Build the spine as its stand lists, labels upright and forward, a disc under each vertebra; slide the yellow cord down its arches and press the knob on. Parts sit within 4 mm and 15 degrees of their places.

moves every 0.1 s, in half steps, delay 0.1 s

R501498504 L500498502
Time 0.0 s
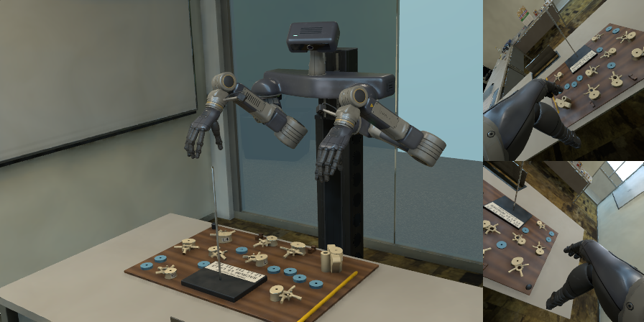C515 R466621733500600500435500424096t515488623i521606624m504606625r487607622l472604602e537618771 L559631686500600500565500576096t515512623i521394624m504394625r487393622l472396602e639624714

R499498504
R496496503498500502500
R492494501497500505500e492510499
R486490502497500505500e481512497
R480484503495502507500e473516496
R478480501494502511500e473524498 L499498504
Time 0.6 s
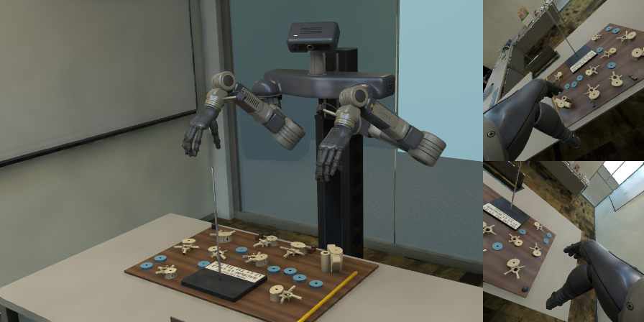C515 R463619733497600498435496424096t515488623i521606624m504606625r487607622l472604602e535619771 L559631685500600500565500576096t515512623i521394624m504394625r487393622l472396602e639624714

R476478502492500513500e469526499
R474474500492498515500e464530500
R474474500493498517500e454534501
R475476498493496519500e448538504
R479480497495494521500e445542509
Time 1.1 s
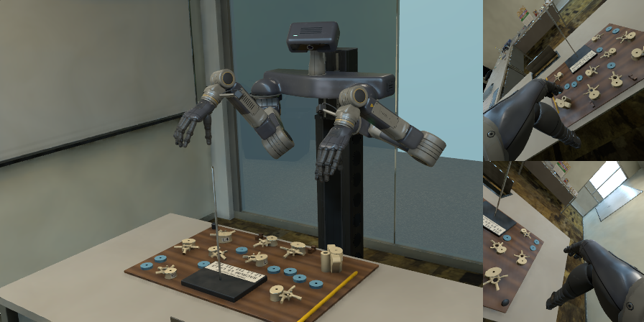C515 R456613732482598492437482425096t515488623i521606624m504606625r487607622l472604602e525626771 L559631686500600500565500576096t515512623i521394624m504394625r487393622l472396602e639624714

R483484495497492523500e441544513
R487490492499488522500e438546518
R492502489501484522500e435546524
R500514488505482521500e434548531
R506530487511480519500e433550537
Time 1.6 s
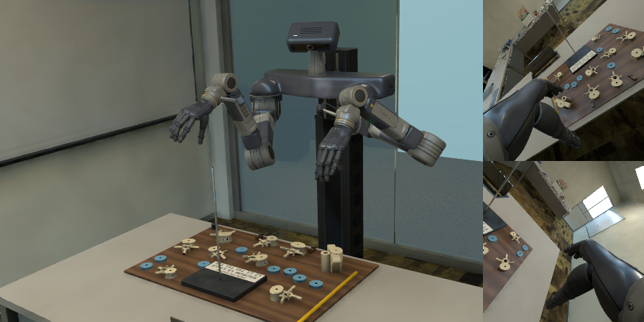C515 R452611728461591489453469417096t515488623i521606624m504606625r487607622l472604602e505641777 L559631686500600500565500576096t515512623i521394624m504394625r487393622l472396602e639624714

R510548488514478514500e432548545
R515562490518474511500e433548553
R515576496519474507500e434546559
R511582506516476501500e433542565
R503576518513478494500e430532572
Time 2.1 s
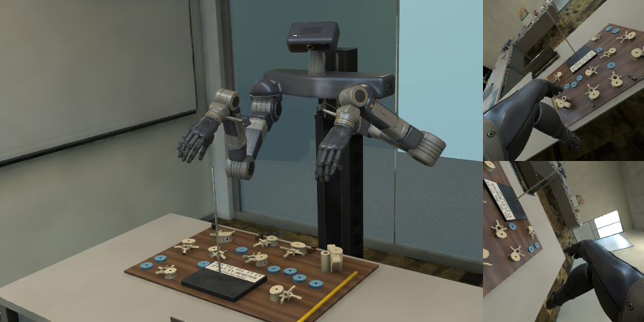C515 R455627726454588494474480406096t515488623i521606624m504606625r487607622l472604602e491652788 L559631686500600500565500576096t515512623i521394624m504394625r487393622l472396602e639624714

R490558528506484489500e430518572
R477536536500492484500e432508571
R470520541493498483500e436500571
R467508546489502483500e439496574
R467504550491504481500e445492575
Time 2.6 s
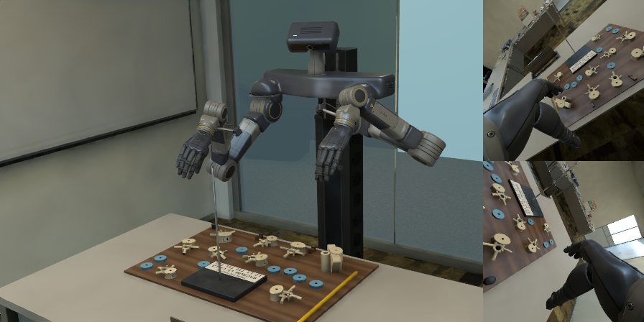C515 R451639734465593491481483403096t515488623i521606624m504606625r487607622l472604602e472657808 L559631686500600500565500576096t515512623i521394624m504394625r487393622l472396602e640624714

R470502553491504479500e452490578
R474506557493504479500e458490583
R481512560495506479500e467490584
R487514561494506477500e475490585
R493516562496506474500e481492584
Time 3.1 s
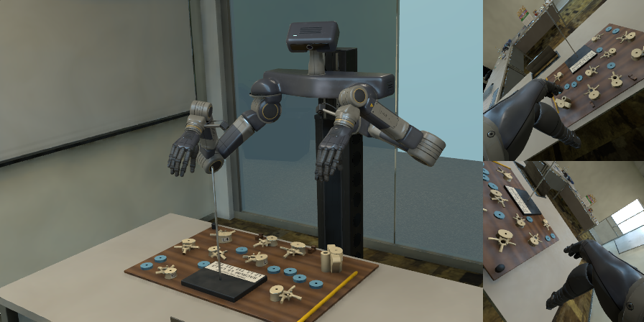C515 R445642749482597485473481406096t515488623i521606624m504606625r487607622l472604602e460654831 L559631686500600500565500576096t515512623i521394624m504394625r487393622l472396602e640624714

R499516561498508474500e486490581
R503516558498508474500e494490578
R507516558498508474500e502490575
R509516555500508474500e505492570
R512516551498508474500e508492566
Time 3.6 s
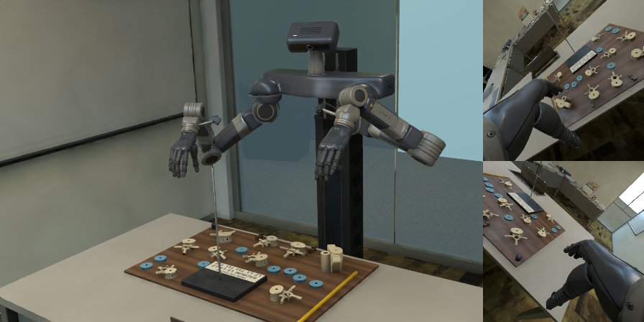C515 R446647765505598483462486408096t515488623i521606624m504606625r487607622l472604602e458652854 L559630686500600500565500576096t515512623i521394624m504394625r487393622l472396602e639624714

R513514546498508476500e512492561
R513510545501508478500e512492553
R514508538499508478500e513492546
R515508534499508480500e515494542
R515506530499506482500e513494534
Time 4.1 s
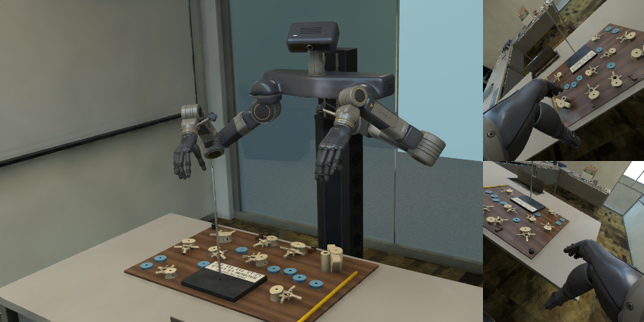C515 R451651777527594480452495412096t515488623i521606624m504606625r487607622l472604602e462650872 L559631686500600500565500576096t515512623i521394624m504394625r487393622l472396602e639624714

R512504524500504486500e511494529
R509504519500504488500e510496523
R506502515498504490500e509498517
R506500511499502494500e506498511
R503500506
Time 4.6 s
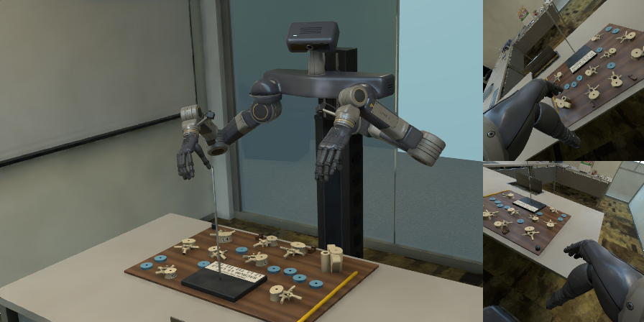C515 R454651782536591478449500414096t515488623i521606624m504606625r487607622l472604602e465649878 L559631686500600500565500576096t515512623i521394624m504394625r487393622l472396602e639624714

hold
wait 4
R503498504
hold
hold
hold
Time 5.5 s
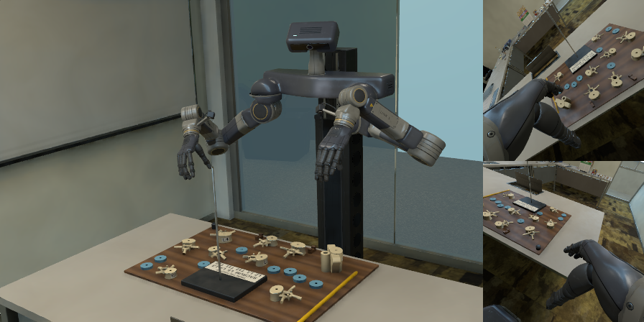C515 R454651782536591478449500414096t515488623i521606624m504606625r487607622l472604602e465649878 L559631686500600500565500576096t515512623i521394624m504394625r487393622l472396602e639624714

B501501500
B507506501
B516514502
B525521503
R503500491 B533528503
B540534504
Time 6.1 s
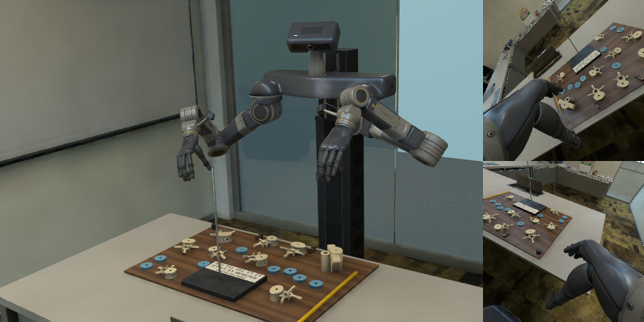C515 R454651771536591478450500414096t515488623i521606624m504606625r487607622l472604602e465649864 L559630676500600500565500576096t515512623i521394624m504394625r487393622l472396602e640624701

B545538504
B547540505
B548541505
B547540505
B544538505
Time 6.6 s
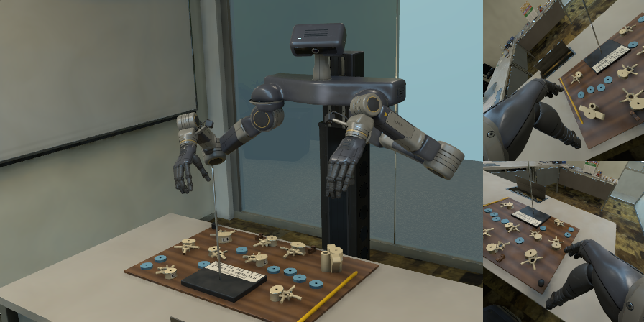C515 R455651735537591479451500413096t515488623i521606624m504606625r487607622l472604602e464649828 L562631641500600500563500577096t515512623i521394624m504394625r487393622l472396602e642624668

B539534504
B533528503
B526522503
B518515502
B509507501
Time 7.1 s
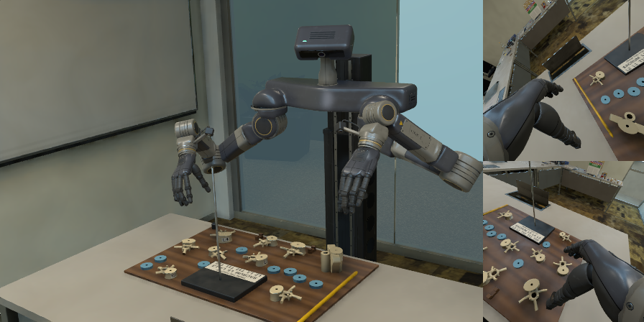C515 R457651709537591480452500412096t515488623i521606624m504606625r487607622l472604602e464649805 L565631616500600501562500578096t515512623i521394624m504394625r487393622l472396602e645624647

hold
hold
hold
hold
hold
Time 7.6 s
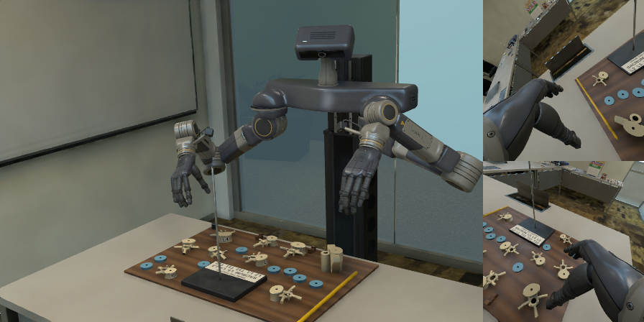C515 R456651708537591480452500412096t515488623i521606624m504606625r487607622l472604602e464649804 L565630616500600500562500578096t515512623i521394624m504394625r487393622l472396602e644624647

hold
hold
hold
R500498502 L500496502
R500488500e500488498 L500488500e498488498
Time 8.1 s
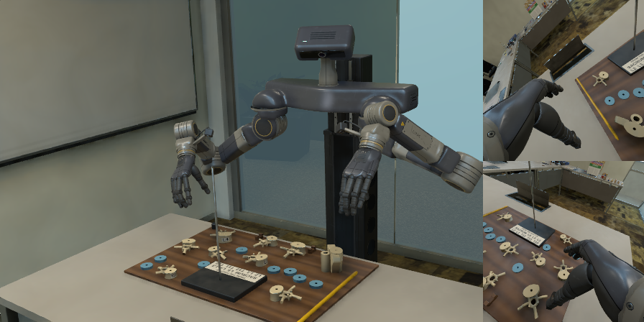C515 R456651708537591480452500412096t515488623i521606624m504606625r487607622l472604602e464649804 L565630615500600500562500578096t515512623i521394624m504394625r487393622l472396602e644624646

R502472500e500472498 L502474502e500474500
R502458502e498460500 L502460502e500460500
R503450504e494454499 L503448504e497452496
R500450502e493456497 L500448502e495454495
R500458502e497460496 L500458502e497460496
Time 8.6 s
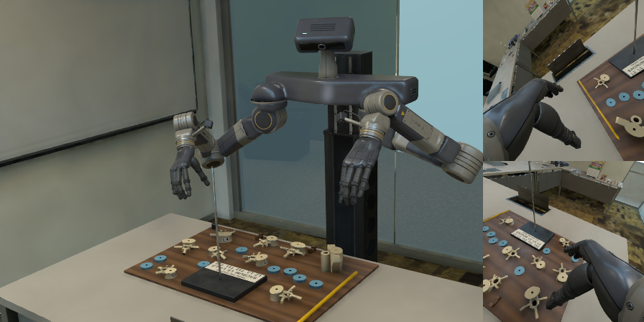C515 R457643707537591480452500412096t515488623i521606624m504606625r487607622l472604602e463641804 L565622615500600500562500578096t515512623i521394624m504394625r487393622l472396602e644616646

R500464502e500464498 L500464502e498464500
R502466502e502464500 L500466502e500466500
R502462502e500462498 L502462502e498462500
R500460502e500462498 L502460502e500462500
R500468502e504466499 L502468502e500466502
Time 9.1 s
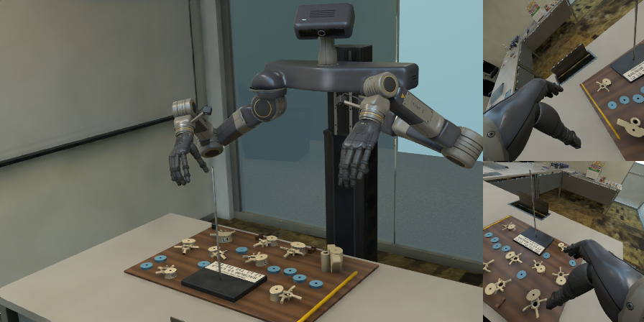C515 R457631707537591480452500412096t515488623i521606624m504606625r487607622l472604602e463628804 L565610615500600500562500578096t515512623i521394624m504394625r487393622l472396602e644603646

R500482502e506476501 L500482502e501478504
hold
hold
hold
hold
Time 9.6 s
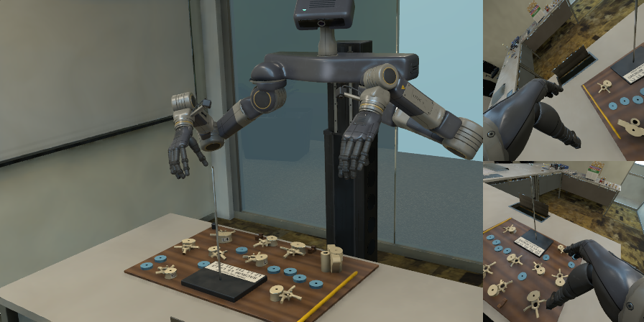C515 R456628707537591480452500412096t515488623i521606624m504606625r487607622l472604602e464626804 L565607615500600500562500578096t515512623i521394624m504394625r487393622l472396602e644600647

R502498502
Rm500498500
Ri498500500m500481499r500489501l500498501
Ri496500500m500456485r500458494l502476507
Ri495500500m502444462r502436467l506446496
Ri496500500m502457456r503447447l507438468
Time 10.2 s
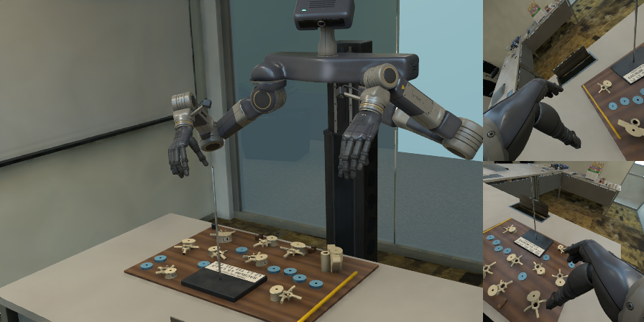C515 R456628707537591480452500412087t515488623i518605624m504574619r487580621l473591608e464625804 L565607615500600500562500578096t515512623i521394624m504394625r487393622l472396602e644600647

Rm502480467r502475452l504460454
Rl502486464
Rm500498493
Rm500500495r500500498l501500497
Rr500500499l501500498 Lm500502500
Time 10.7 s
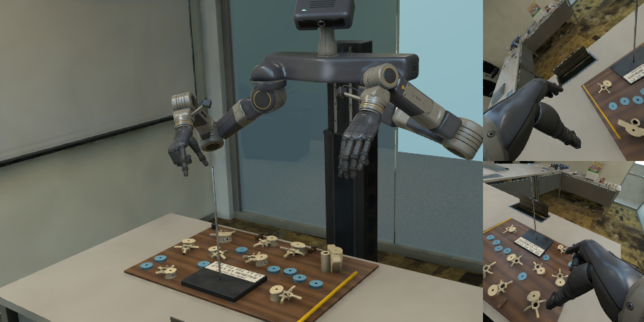C515 R456628707537591480452500412071t515488623i515605624m506543577r490540567l478538564e464625804 L565607615500600500562500578096t515512623i521394624m504394625r487393622l472396602e644600647

Rl501500498 Li498500500m500519499r500511501l500502501
Li496500500m500544485r500542494l502524507
Rl500500498 Li495500500m501556462r502564467l506554496
Lm502543456r503553447l507562468
Li498500500m502520467r502525452l504540454
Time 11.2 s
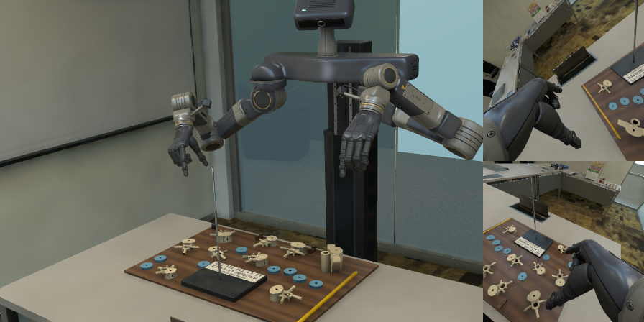C515 R456628707537591480452500412072t515488623i515605624m506543574r490540566l479538561e464625804 L565607615500600500562500578076t515512623i517395624m505446601r488448605l476435606e644600647

Rl500501499 Lm501505486l502514464
Lm501502493r500500493
Rt500501500i500497501 Lt500499500i500501500m500500495r500500498l501499493
R498502498500502500500t500509502i500486502 L501504504500502500500t500491501i499509501
R493508493500504500500t500511501i500484499 L499510508500504502500t500488501i500511501r500500499
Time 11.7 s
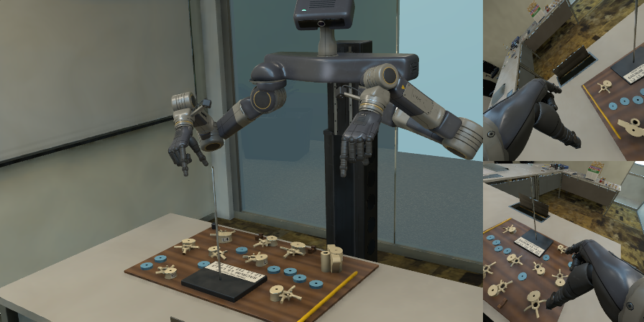C515 R456628707537591480452500412070t515489623i515604624m506543574r490540566l478539560e464625804 L565607615500600500562500578070t515511623i516396624m506457575r490460567l479461561e644600647

R488518486500508500500t500514500i500486496 L498520512503508506500t500486500i500515496
R480528477500514500500t500512495i500489487 L497532517505514505500t500488494i500514490
R471540468500520500500t500511490i501489484 L496546525507518507500t500487487i501515483
R463550459500526500500t501512483i500495490 L493560531507522509500t500488484
R458558452500530500500t500507489i500497494 L491568534510528511500t500495491i500503493e506568540
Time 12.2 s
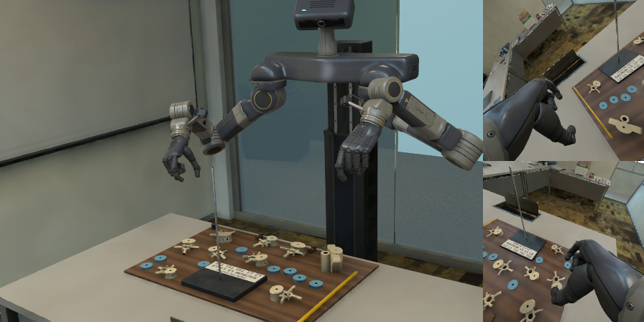C515 R450636701535591476441501419038t516509618i516579611m506543574r490540566l478539560e464628801 L563616620495600505571500570036t516490616i516421612m506457574r490460566l479461559e645609650

R453562447500532502500t500505492i500499498 L490574538512530510500t500498496i499499500e503566544
R451564445498532502500t499501500i500498499r500500499 L490576540514530510500t500496499i500503500m500500499r500500499e497566547
R451564445498532502500t500506499i501494497m500500498r500500497l501500498 L488578540513530508500t500497497i500501499m500500501r500499500e491562546
R451566447500534500500t500503499i500498499m501500500r500500499l501500499 L488578538513530508500t500496500i501505498m500500499r500500499e488556542
R449566447500534500500t501508497i501493498m500500498r500500498l500500498 L490576538513530508500t501491497i502509496m500500497r500500497l500500497
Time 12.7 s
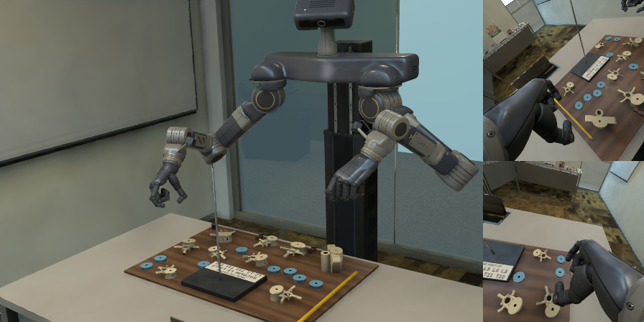C515 R437653685526591467420501440027t516517609i516575607m506544573r490540565l479539559e465634791 L560637631490598519588500547028t516483608i516423608m506457574r490460566l479461559e646628663

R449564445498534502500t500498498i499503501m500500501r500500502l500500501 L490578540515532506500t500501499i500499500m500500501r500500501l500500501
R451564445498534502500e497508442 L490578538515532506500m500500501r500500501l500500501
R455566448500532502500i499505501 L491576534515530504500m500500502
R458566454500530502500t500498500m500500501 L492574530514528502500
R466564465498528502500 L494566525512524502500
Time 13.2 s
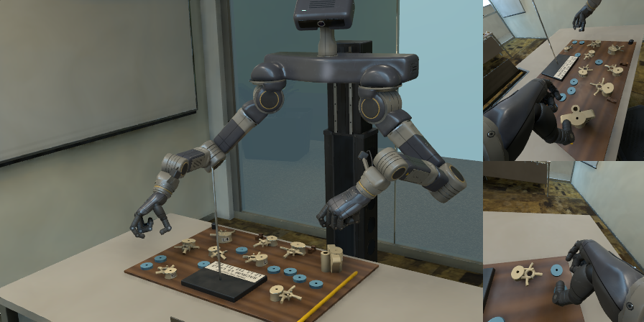C515 R423672670515591461406501466029t516517607i516577607m506543574r490540566l479539560e464637776 L557659641493593536598500519028t516483607i516423608m506457574r490460566l478461560e641640672

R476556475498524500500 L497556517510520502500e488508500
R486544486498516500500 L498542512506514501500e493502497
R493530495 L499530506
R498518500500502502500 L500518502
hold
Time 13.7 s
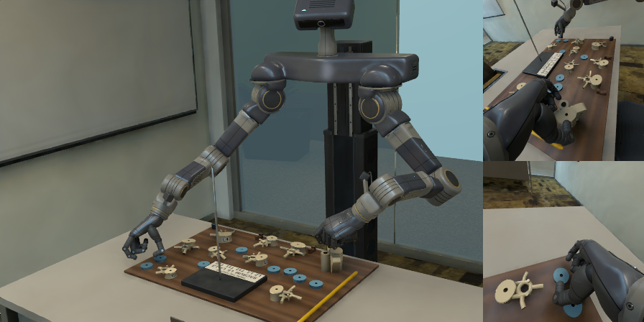C515 R418685665508591459402500480029t516517607i516577607m506543574r490540566l479539560e467640766 L556672645497590543600500506029t516484607i516423608m506457574r490460566l478461560e638643674

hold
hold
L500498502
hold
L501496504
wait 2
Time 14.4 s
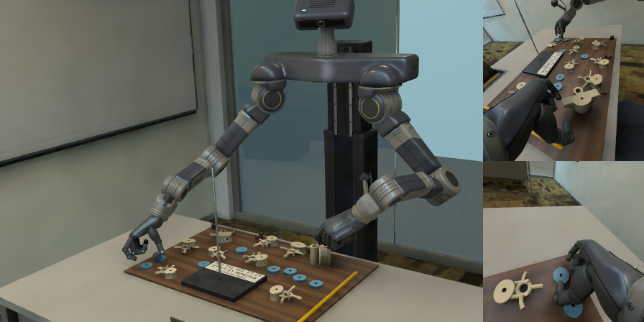C515 R417685665508591459402500480029t516517607i516577607m506543574r490540566l479539560e467640766 L556672645497591542600500507029t516484607i516423608m506457574r490460566l478461560e638643674

L501500504
L498500510
L493500519500502500500
L488500526500504500500
L487500532500504500500
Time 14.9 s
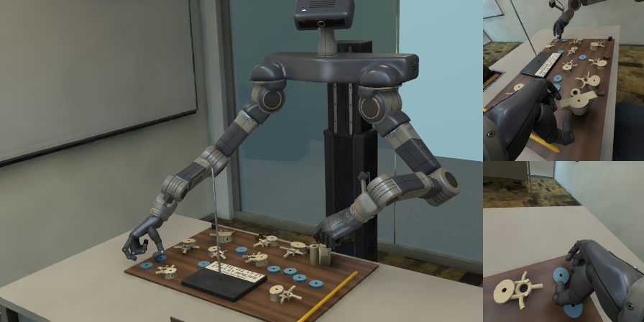C515 R417685665508591459402500480029t516517607i516577607m506543574r490540566l479539560e467640766 L555672648498591542600500506029t516484607i516423608m506457574r490460566l478461560e638644675

L485500535500504500500
L487500532500504500500
L487504532500504500500
L489510530
L493518517500502500500
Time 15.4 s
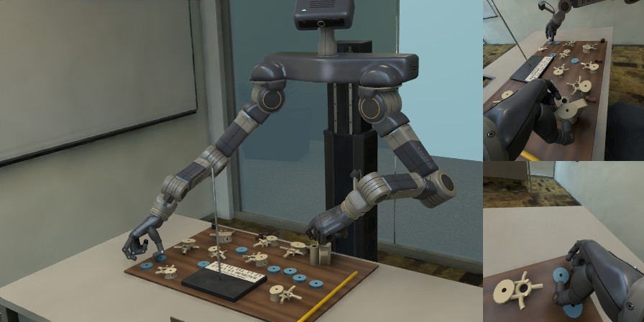C515 R417685665508591459402500480029t516517607i516577607m506543574r490540566l479539560e467640766 L551673656499590543600500502029t516484607i516423608m506457574r490460566l478461560e636646678

L497524507
L500522502
L502514502e502500502
L502506502
hold
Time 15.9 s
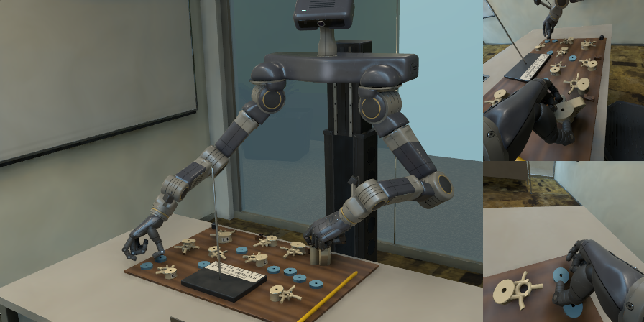C515 R417685665508591459402500480029t516517607i516577607m506543574r490540566l479539560e467640766 L550678658499590543600500501029t516484607i516423608m506457574r490460566l478461560e635648681

hold
Lt500497500i500504500
L500500502t501495500i501505500
hold
Lt501496500i501505500
Li500505500
Li500505500
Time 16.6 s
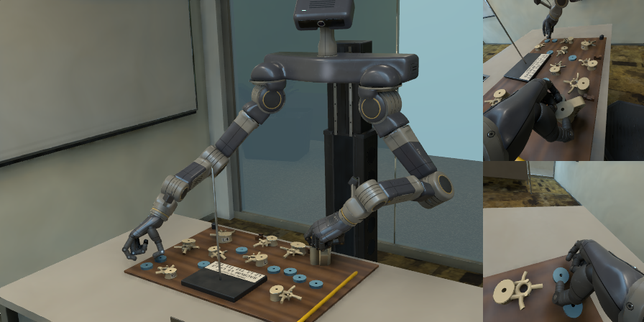C515 R417685665508591459402500480029t516517607i516577607m506543574r490540566l479539560e467640766 L550678658499590543600500501020t517478607i517429608m506457574r490460566l478461560e635648681

Lt500499500i499500500
Lt500497500i500499500
Lt500496500
Lt500497499i501505499m500500499r500500499l500500499
Lm500500497r500500497l501500498
